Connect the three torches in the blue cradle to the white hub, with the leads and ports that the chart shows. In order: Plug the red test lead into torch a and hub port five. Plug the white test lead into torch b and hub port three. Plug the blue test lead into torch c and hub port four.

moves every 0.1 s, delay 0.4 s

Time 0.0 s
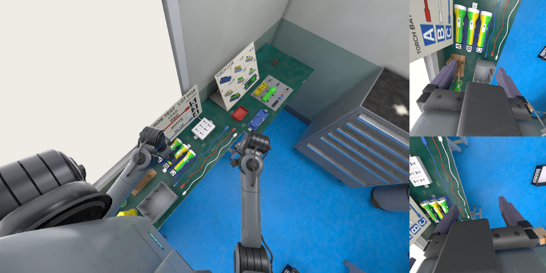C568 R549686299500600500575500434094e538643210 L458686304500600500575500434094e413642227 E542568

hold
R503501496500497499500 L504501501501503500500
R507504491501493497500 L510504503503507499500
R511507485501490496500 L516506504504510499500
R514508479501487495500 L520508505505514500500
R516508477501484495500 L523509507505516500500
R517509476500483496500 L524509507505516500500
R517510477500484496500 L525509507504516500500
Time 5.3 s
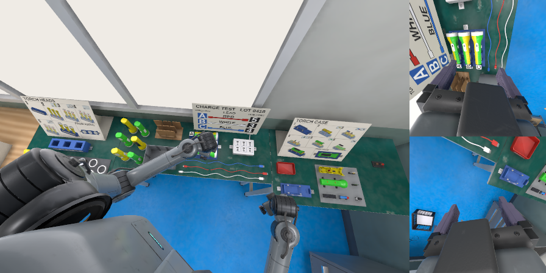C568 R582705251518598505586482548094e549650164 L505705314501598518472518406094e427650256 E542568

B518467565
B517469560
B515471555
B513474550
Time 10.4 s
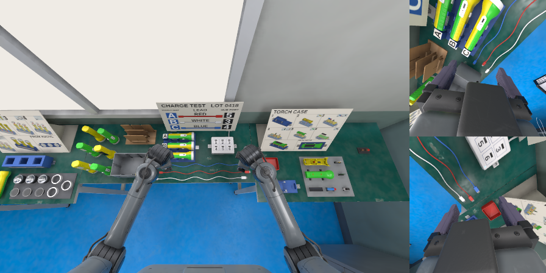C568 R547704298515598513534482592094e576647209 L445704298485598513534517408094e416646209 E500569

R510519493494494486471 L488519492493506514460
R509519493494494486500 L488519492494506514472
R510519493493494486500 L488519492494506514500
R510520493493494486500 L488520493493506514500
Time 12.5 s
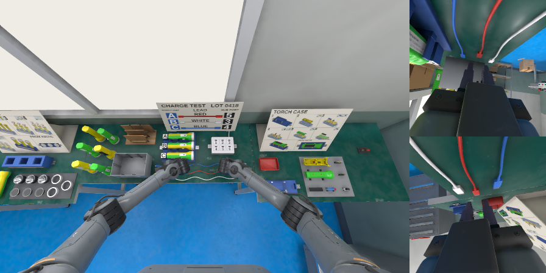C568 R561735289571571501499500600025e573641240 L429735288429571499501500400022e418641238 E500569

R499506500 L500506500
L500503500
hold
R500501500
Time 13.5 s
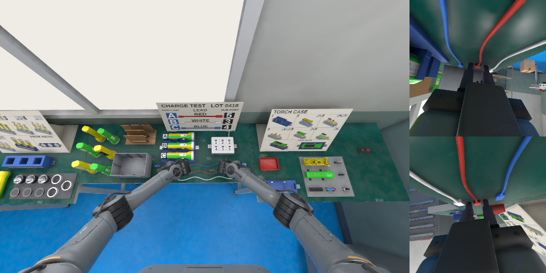C568 R560741289571571501499500600025e567641242 L429741288429570500501500400022e423641240 E500569

R501501499
R501500499501501500500 L500500500500500499500
R499493499503503503500 L501493501503497496500
R498485501506506506500 L503484502506494493500
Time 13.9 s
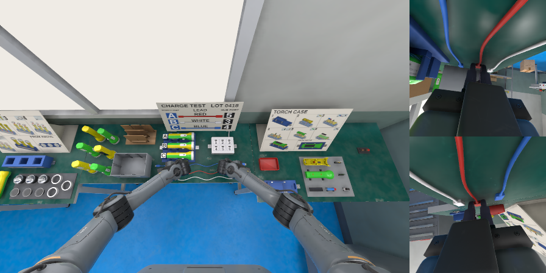C568 R560741289571571501499500600015e567641242 L429741288429570500501500400011e423641240 E500569

R496481504508509509500 L504480505508492492500
R494481505509510510500 L506481508510490491500
R493483507510510510500 L508483511511489490500
R491486508510510510500 L508485511510490490500
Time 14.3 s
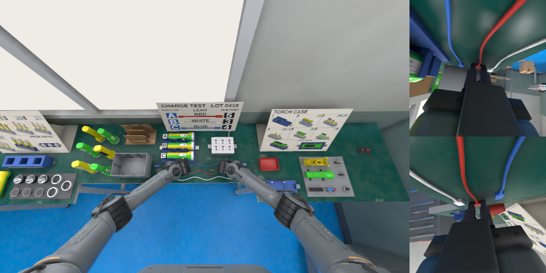C568 R560739289568573501502497600015e572641239 L430739288432573500504503400011e418641237 E500569

R490488509510510510500 L509486512510490490500
R490490509510510510500 L510488514510490490500
R490490509511510510500 L510489514510490490500
R490491510511510510500 L510490515511490490500
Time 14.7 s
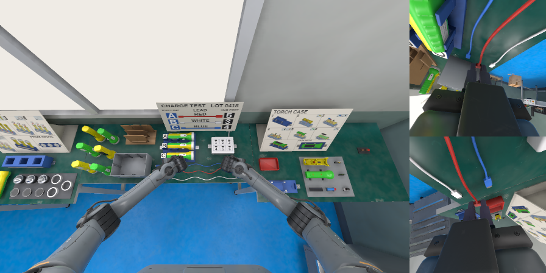C568 R557731292556583503519484597015e580642232 L433731292443582502520517403011e411642231 E500569

R490492511510511510500 L510491515511489490500
R489493510510510510500 L511491516510489490500
R488493511510510510500 L511492516510490490500
R489494511510510511500 L512492516511490490500
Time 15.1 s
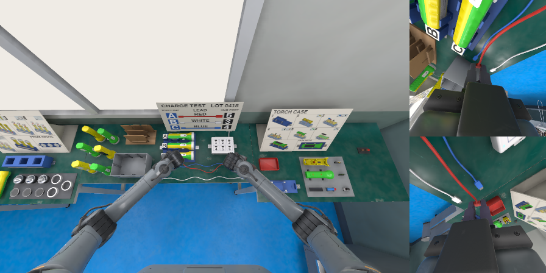C568 R552726296544589509537473589015e583642228 L437725298456590508538526412011e410642227 E500569

R488495511510510511500 L512492517511490490500
R488495511511510510500 L511493517510490490500
R488495512511510510500 L511494517510490490500
R489495513510510510500 L512494518511490490500
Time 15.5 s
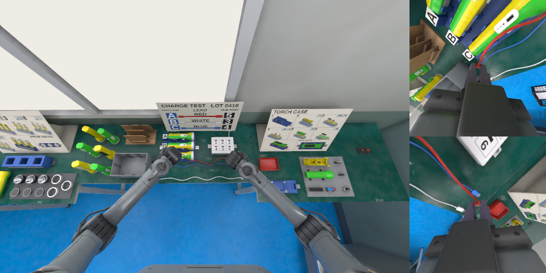C568 R547723301531594517555468577015e583643223 L442722305469594516557532424011e411643224 E500569

R489496512510510510500 L512495518511490490500e511503495
R488497512510510511500 L511495518510490490500
R488497512510510511500 L512495518510490490500
R488497513511510510500 L511495519511490490500
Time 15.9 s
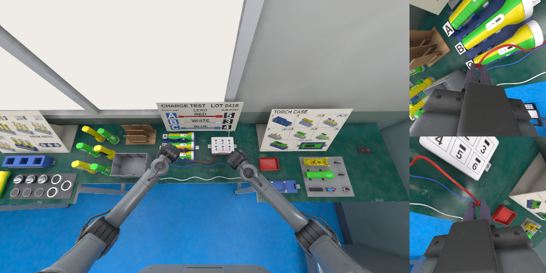C568 R542721306519594528572467561015e583644221 L447718313480594527573533440011e414645222 E500569

R488498513511510510500 L511496519511489490500
R489499512510510510500e490504493 L512497518511489490500
R489499512510510510500 L512498518511490490500
R488499513511510510500 L511499518510490490500
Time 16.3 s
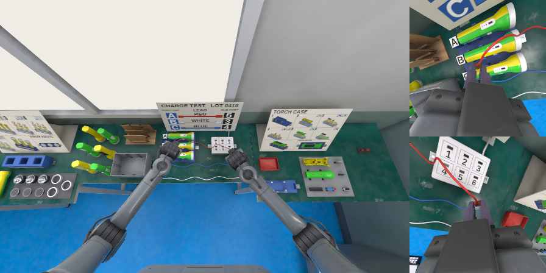C568 R537719312510591540585472544015e581645218 L453716321489591540586529458011e420646221 E500569

R489501513511510510500 L511499518510490490500
R489502512510510510500 L511500519511490490500
R489504512510510511500 L511503518511490490500
R489507512510510510500 L510505518510490490500
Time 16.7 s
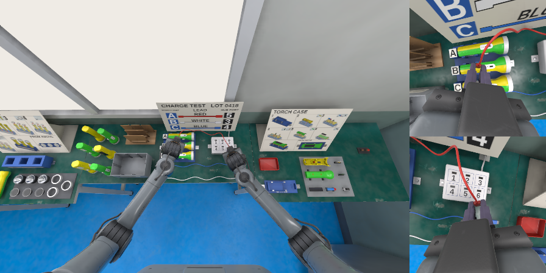C568 R531719317503585553595480526015e576646216 L458715330495585553595520477011e426647221 E500569

R492512509508508508500 L508510514508492492500
R494515507506505505500 L505515509506495495500
R498514503503502502500 L503515504
R499511500 L501511501
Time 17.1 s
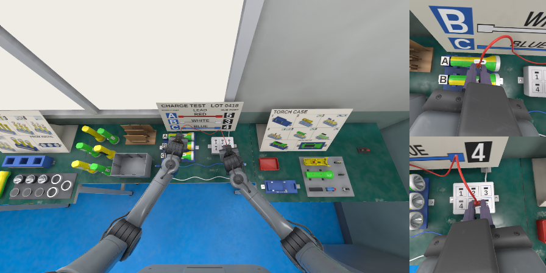C568 R526721323500574567600495506015e569647215 L463716339499574567600505497011e433647223 E500569

R501508500 L500507500500500500500
R500505500 L500505499
L500502500
hold
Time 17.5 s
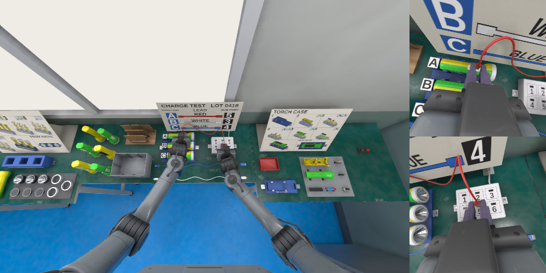C568 R524726325499571571600500501015e564648217 L465722342499571571600500501011e437647226 E500569

hold
hold
R499502501 L501503500500500499500
R499504501500501501500 L502505501500501499500
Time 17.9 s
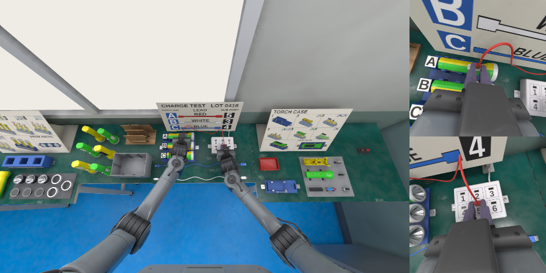C568 R524728325499571571600500501015e564648217 L464724342499571571600500501011e438646226 E500569

R499504501 L501504501
R500504500 L500504500
R500505499 L500505498
R500506498499500500500 L500505498499500500500
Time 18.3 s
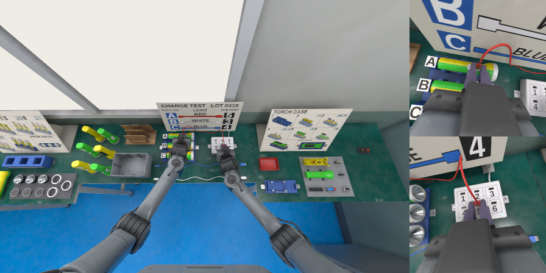C568 R524729326499571571600500501015e563648218 L465725342499571571600500501011e438646227 E500569

R500504498 L500505497
hold
hold
R500507496 L500507496
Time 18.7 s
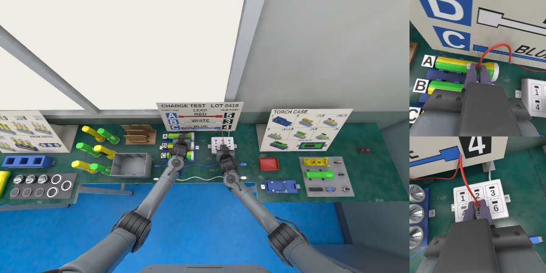C568 R524731326499570571600501500015e562648218 L465726342500570571600499501011e438646227 E500569

R500511494498499500500 L500510494498500500500
R499513493497500499500 L500512493497500500500
R499514492 L500514492
R500511492 L500513492
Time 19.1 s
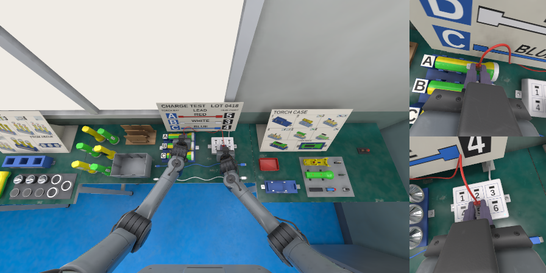C568 R524731326499571571600501500015e562648218 L465726342500570571600499501011e438646227 E500569

R500510492497499500500 L500510492
R500505496498499500500 L499505496497500500500
R500500499499499500500 L499501499498500500500
R500499500 L499500500
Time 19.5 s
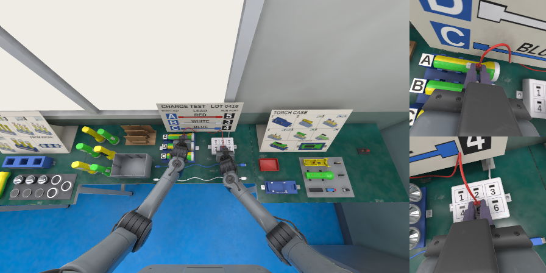C568 R524733325500570571600500500015e561648219 L465728341500570571600499501011e439646227 E500569

hold
hold
hold
R500499500500500500510 L500500500501500500510
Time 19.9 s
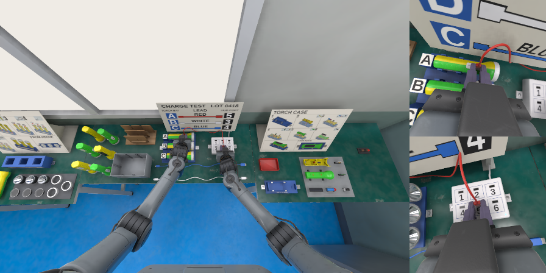C568 R524733326499571571600500501015e561648219 L465728342500571571600499501011e439646228 E500569

hold
hold
hold
hold
hold
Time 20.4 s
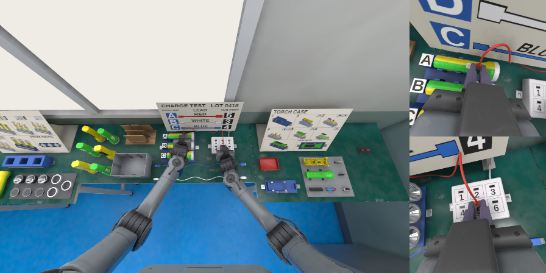C568 R524733326499571570600500501015e561648220 L465727342500570571600499501011e439646228 E500569

R500500498 L500499499
R500495494 L500494494
R500490489 L500490489499501501500
R500490488497497497500 L499491487496503503500
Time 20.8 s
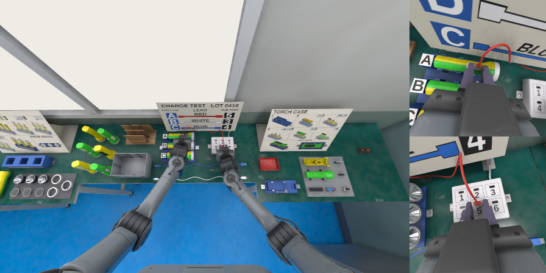C568 R524732326499571570600500501025e561648219 L465727342500570571600499501021e439646228 E500569

R501492490494494494500 L499492489494506506500
R502491491492492492500 L497491489492508508500
R504491488491490490500 L495492486490510510500
R505493486490490489500 L493494483490511510500
